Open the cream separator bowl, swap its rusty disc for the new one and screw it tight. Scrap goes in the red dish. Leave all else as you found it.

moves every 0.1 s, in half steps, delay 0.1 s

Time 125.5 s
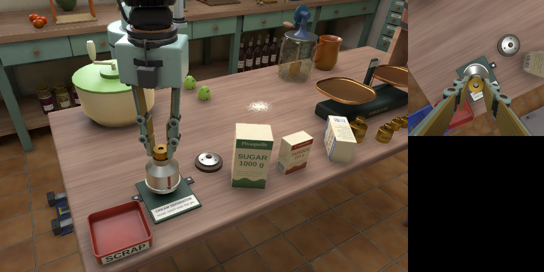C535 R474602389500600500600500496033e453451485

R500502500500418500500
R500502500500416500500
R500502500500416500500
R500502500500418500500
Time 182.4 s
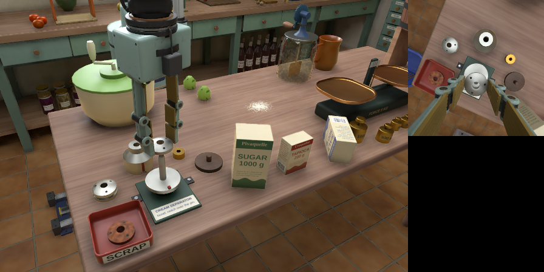C535 R474597390499600500568500573056e452449486

R500530500
R500530500
R500530500
R500538500
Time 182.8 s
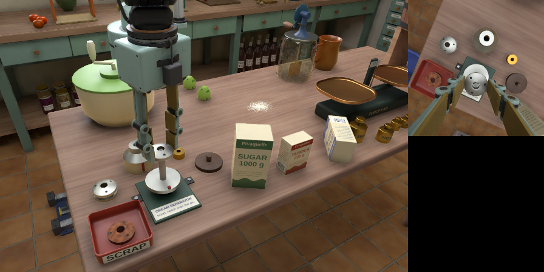C535 R474602390499600501568500573056e453451484

R500550500
R500558500
R500558500
R500552502498500500500
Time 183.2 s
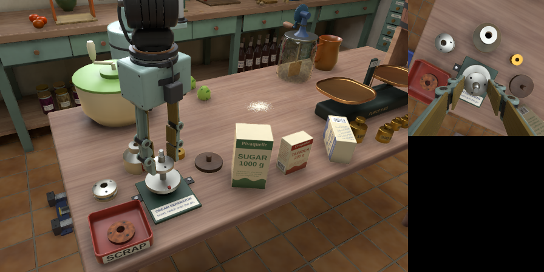C535 R474612389499600501568500573056e454456480

R500538500
R500524500498500500517
R500510500
R500504500
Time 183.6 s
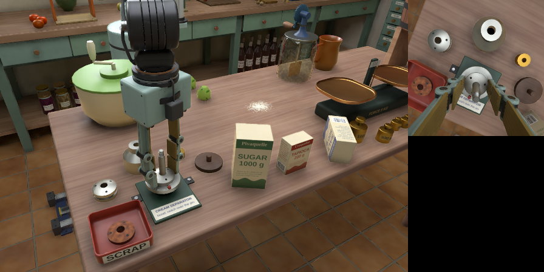C535 R474620390499600500568500573056e455460478

R500502500
hold
hold
hold
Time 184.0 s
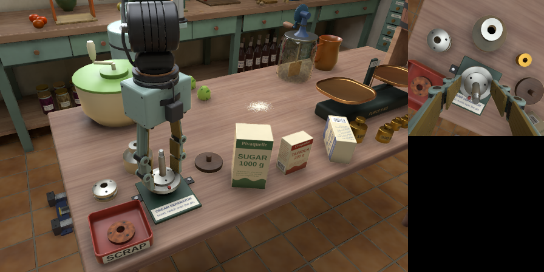C535 R474621390499600500568500573073e455460478

hold
R500482500
R500462500
R500434500
R500416500
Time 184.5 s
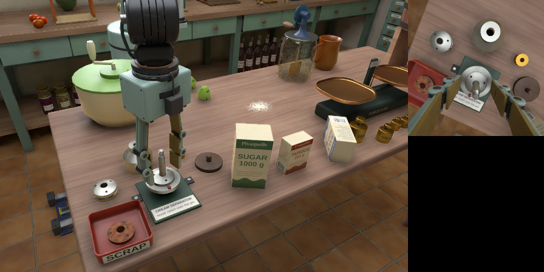C535 R474616390499600500568501573073e454458479

R498400500
R490402498
R458444495
R426492492
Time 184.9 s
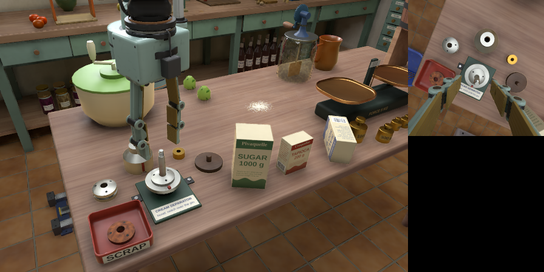C535 R473596389499600499568501573073e452449486

R408536488
R408556488
R414568490
R422574490
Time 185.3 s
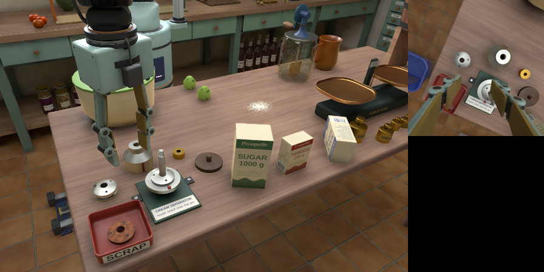C535 R454604387500600500568500573073e443450483

R432568492
R444562493
R462548497
R476536499
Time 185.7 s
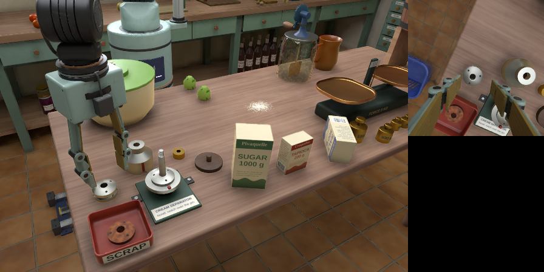C535 R441618386500600501568499573073e435457477

R490518498
hold
hold
hold
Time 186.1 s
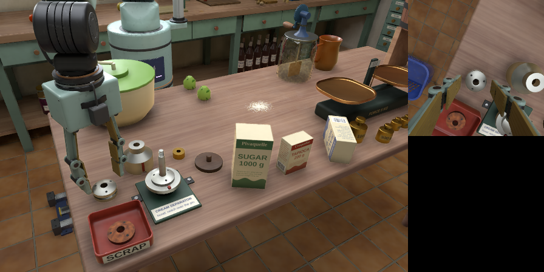C535 R439621385500600500568500573073e433460475

R500512500
R500526500
R500538500
R500540500500498500500
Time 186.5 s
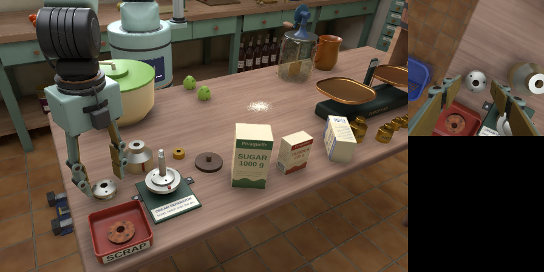C535 R439625385499600500568500573073e434461474

R498532500
R498522500
R500510500
hold
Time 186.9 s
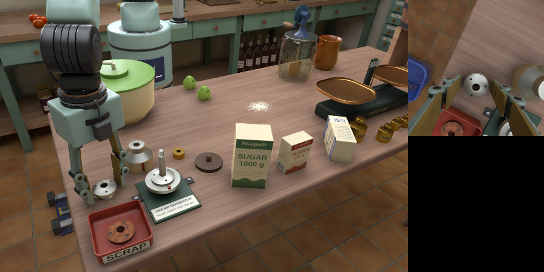C535 R439631385499600500567500574073e434465471

hold
R500500500500500500460
R500500500500500500460
R500500500500500500460
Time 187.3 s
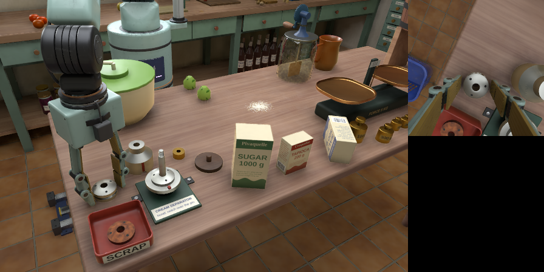C535 R439631385499600500567500574067e434465471

R500500500500500500460
R500500500500500500490
R500500500500500500490
R500500500500500500490
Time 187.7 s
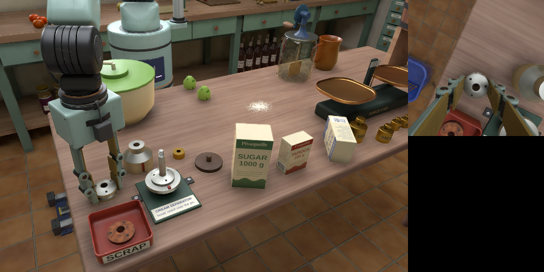C535 R439631385499600500567500574054e434466471

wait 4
R502484500
R506466502
R516444504
R528432503
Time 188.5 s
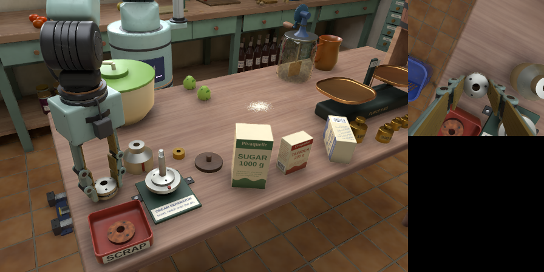C535 R439629385499600500567500574053e434463472

R540420503
R548414505
R556418507
R564422508
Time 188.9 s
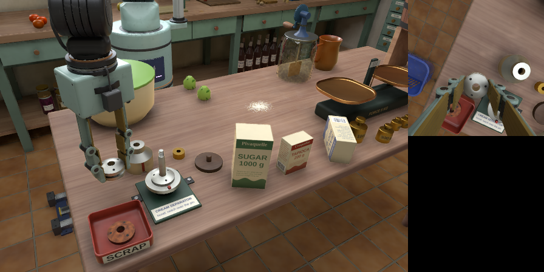C535 R446614386499600499567501574053e438454479

R572432508
R578446508
R576468508502502500500
R570490508
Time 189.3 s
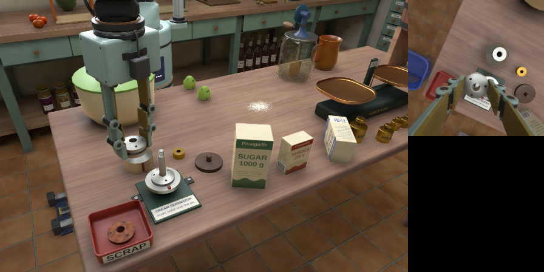C535 R460599388499600500567501574053e446448486

R554504507
R538508503
R520508502
hold
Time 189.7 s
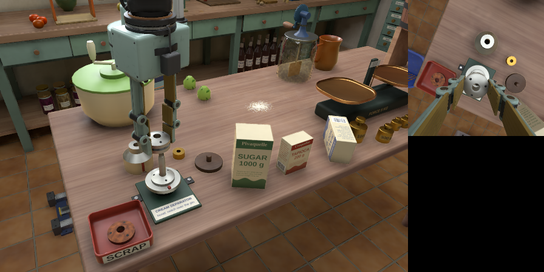C535 R474597389498600501568501573053e453449486

hold
hold
hold
R500510500
